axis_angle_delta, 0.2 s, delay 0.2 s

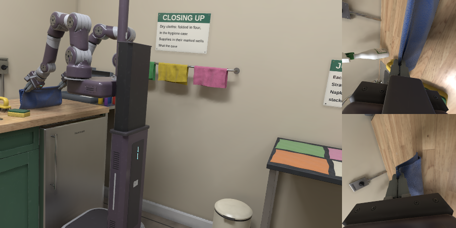R 513 -129 1046, 77 1 -63, -63 1 -77, 6. L 512 121 1043, 76 -1 -65, -65 1 -76, 7. Base. Camera -944 1264 1270, 40 -90 -18, -90 -42 9

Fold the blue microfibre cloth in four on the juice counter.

right position: -1.1 -0.1 -0.6; rotation: -0.11 0.99 0.00 0.7; gripper: 0.5
left position: -1.2 0.0 -0.6; rotation: 0.58 0.82 0.00 0.5; gripper: 0.4
base: 0.0 0.0 0.0
